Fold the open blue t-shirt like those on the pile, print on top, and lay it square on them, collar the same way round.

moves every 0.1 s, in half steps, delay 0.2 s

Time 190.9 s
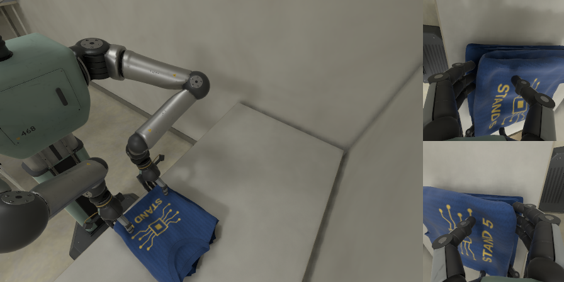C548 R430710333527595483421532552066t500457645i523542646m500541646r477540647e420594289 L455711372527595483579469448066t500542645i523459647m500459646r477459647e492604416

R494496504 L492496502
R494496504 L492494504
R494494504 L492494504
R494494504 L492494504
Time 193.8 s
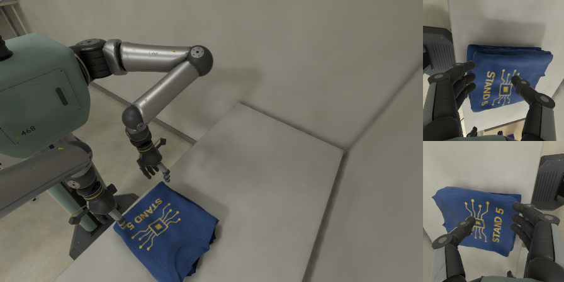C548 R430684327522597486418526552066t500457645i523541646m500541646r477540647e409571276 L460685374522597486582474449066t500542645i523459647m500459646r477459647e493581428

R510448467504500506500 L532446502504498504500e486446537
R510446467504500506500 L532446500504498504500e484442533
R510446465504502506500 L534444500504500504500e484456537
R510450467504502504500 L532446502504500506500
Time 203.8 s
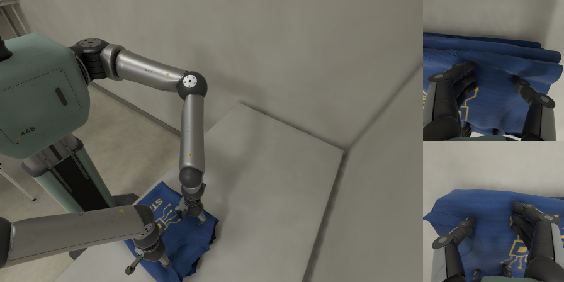C548 R466712307500600500415500553065t500458645i523541646m500541646r477541646e413593278 L493714343497600502585504448065t500542645i523460647m500460647r477459647e490596401

R510500505500496500500m500500501r500500501 L503502510500496500500
R510502505500494500500 L503502510500496500500t500500501
R508502504t500498500m500499500r500499500 L503500510500496498500
R508500504500496500500t500498501m500498500 L501500510500496498500
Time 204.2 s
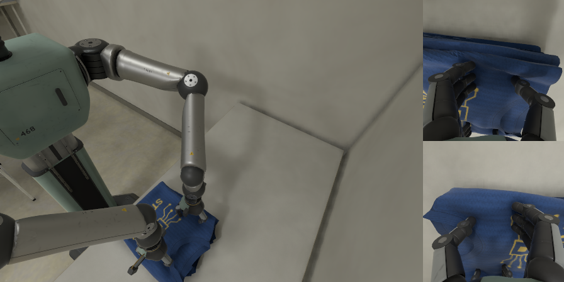C548 R467712307500600500413500550066t500458645i523541646m500542647r477542647e415594280 L494714345496600502587504451064t500542645i523460647m500460647r477460647e491596403

R506500504
R504502504r500498500 L502502506500498500500t500501500e498496496
R502502504m500498500 Lm500499500e498496494
Rt500497500 Li500499500
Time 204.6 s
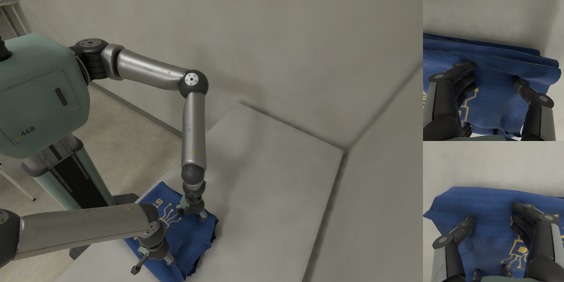C548 R469712308500600500412500548066t500458645i523541646m500542647r477542647e415594281 L494714346497600502588504452064t500542645i523460647m500460647r477460647e491596403

Rm500498500r500498500
hold
R500502502500498500500m500498500
Rr500498499
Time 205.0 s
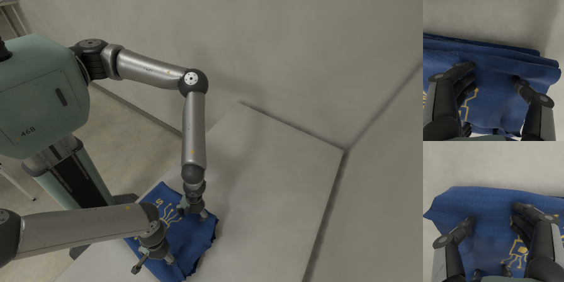C548 R469712308500600500412500548066t500458645i523541646m500541647r477541647e415594281 L494714346497600502588504453065t500542645i523460647m500459647r477460647e491595403

R502500502 L500502506502498500500
R504500504
R506500504500498500500 L502502508500498500500
R506502504500496500500t500499499 L501500510500496500500
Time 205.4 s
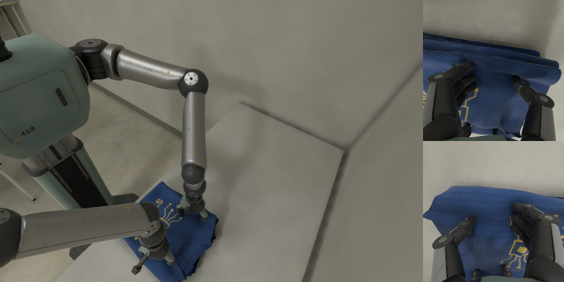C548 R469712308500600500412500547065t500457645i523541646m500540647r477540646e416594281 L495714346496600502588504453065t500542645i523460647m500459647r477460647e491595403

R506502506500496498500 L501500512r500500501
R508500506500496498500r500499500 L501502512500496498500
R508500506500496500500t500499500r500499501 L501502512500496498500m500501500
R506500506500496500500 L499502512502496500500t500501499
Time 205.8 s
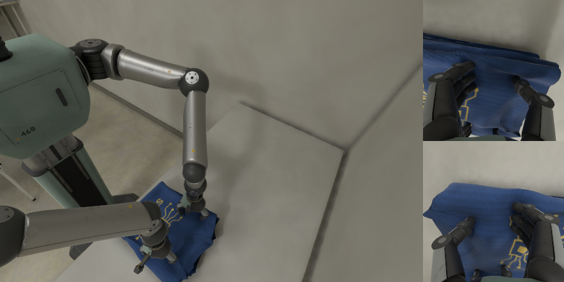C548 R470712309500600500411500545065t500457644i523541646m500540647r477540646e416594282 L495714348497600502589504456065t500542645i523459647m500459647r477460647e491595405

R506500506500496500500r500500501 L501502510502496500500
L501502510r500499500
R502500504500498500500
Lr500499499
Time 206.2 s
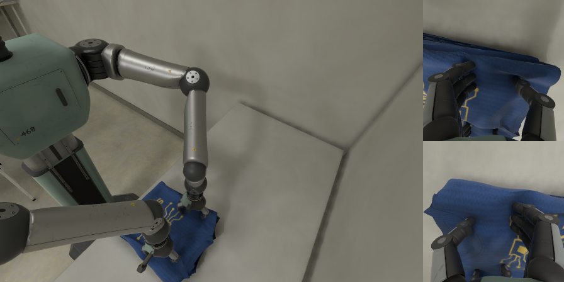C548 R472712310500600500410500543065t500457644i523541646m500540647r477540647e417594284 L495714349497600502591504458065t500542645i523459647m500460647r477460647e491595406

Rt500500501
Lm500500499
R500500502 Lm500499500
Lt500500501r500499500
Rm500499500
R500496502m500499500 L498496504
R500488502m500499500 L498488504r500499500
R498476502m500500501 L498478502
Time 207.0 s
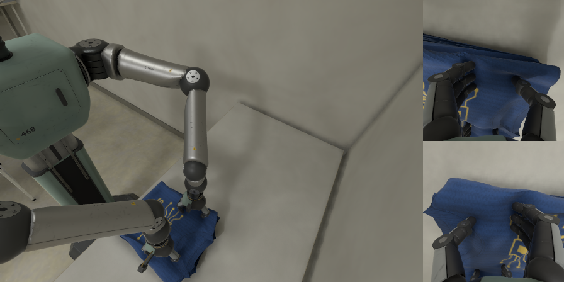C548 R472712310500600500409500542065t500458645i523541646m500540647r477540647e417594284 L495713349497600502591504458066t500543645i523459647m500459646r477460646e492595406

R496466500m500501500 L498466500
R496456498 L496454498m500501500
R496450500 L496448500r500501500
R494450502 L496446502
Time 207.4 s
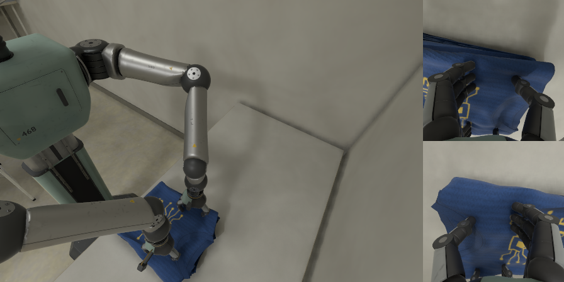C548 R472708310500600500409500542065t500457645i523541646m500540647r477540647e417591283 L496709350497600502591504458066t500543645i523459647m500459647r477459646e492592408

R490452499r500501500 L494448506500500498500
R482452499498502498500 L491450511498502498500
R472456500498504496500 L487454519498502496500
R466456498498504496500 L485454523498502496500
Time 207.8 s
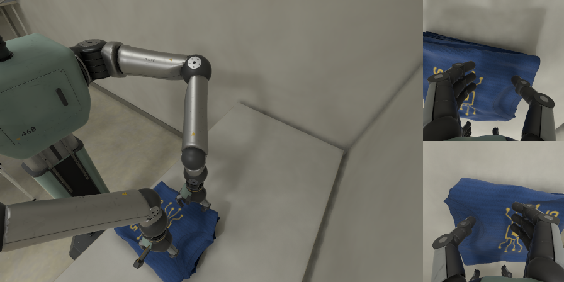C548 R471696309500600500409500542066t500457645i523541646m500541647r477540647e414582279 L495697350498600502590503457065t500543645i523459647m500460647r477460646e493584413

R466458498498504498500 L485456523498504496500
R468456498498504498500 L485454523498504496500e498470526
R468456500498502496500 L485456523498504496500e498468530
R468458498498504496500 L485456523498504496500
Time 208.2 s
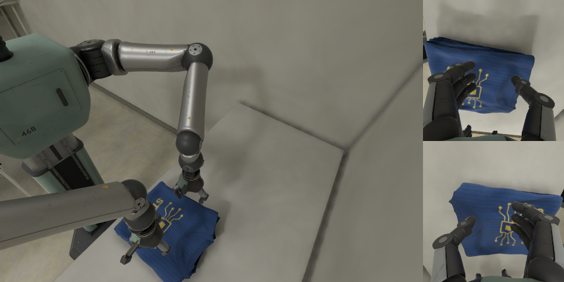C548 R464686309503600498411504545066t500457645i523541646m500541647r477541647e408575273 L492687355501600500589499455065t500543645i523459647m500460647r477460646e493578420

R466458498498504498500 L483456523498504496500
R468458498498504498500e477470487 L485456523498502496500
R468456498498504498500e475464488 L485454523496504496500
R466456500498502496500 L485454523496504494500
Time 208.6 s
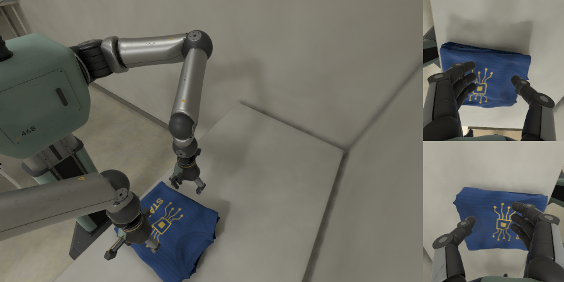C548 R458677308506600497412507547066t500457645i523541646m500541647r477541647e402568269 L489678360504600498588495453065t500543645i523459647m500460647r477460646e492572428

R466456500498502496500 L484456525498504494500
R468456498498504498500 L485456523498504496500
R468458498498504498500 L485456521498502496500
R468458498498504498500 L485456523498502496500
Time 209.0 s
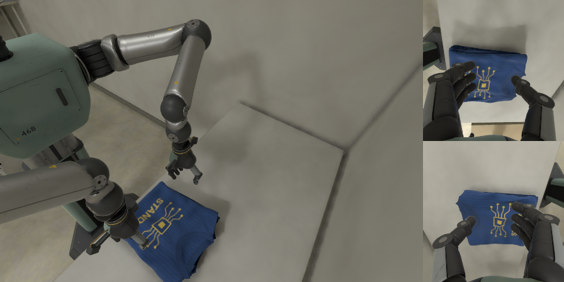C548 R452669308509599495413510549066t500457645i523541646m500541647r477541647e397563267 L487669364508600496587491451065t500543645i523459647m500460647r477460646e491568434

R468458500498504496500 L484456525498504496500e486472529
R470460500 L485458521498504496500e487474523
R472464498498502498500 L485462519498502496500e487476523
R478472499 L489470515e487476517
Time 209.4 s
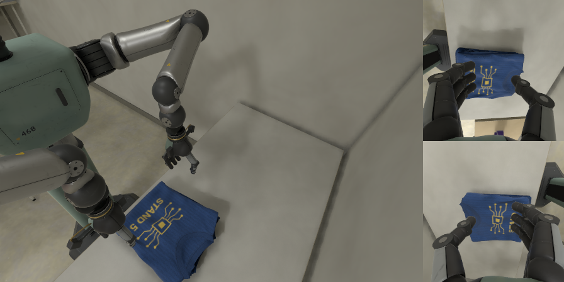C548 R445659307512599493415514551066t500457645i523541646m500541647r477541647e389556264 L484659370511599493585487449065t500543645i523459647m500460647r477460646e487562443

R484480499500502498500 L493480510500502498500e489478509
R490488499 L496488506e494486502
L496496502
hold
